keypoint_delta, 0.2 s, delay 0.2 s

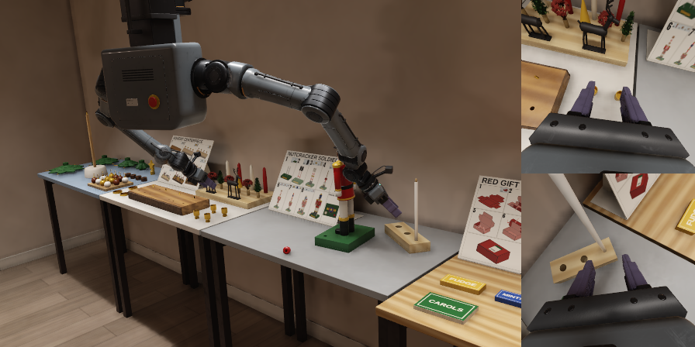R 435 588 1747, 66 75 -1, -6 4 -100, 50. L -282 598 2322, 52 68 52, 70 0 -71, 47. Base. Camera 1532, -2 23 97, 100 7 0

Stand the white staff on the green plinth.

R511563494512473527538469528 L500500500 B500500500
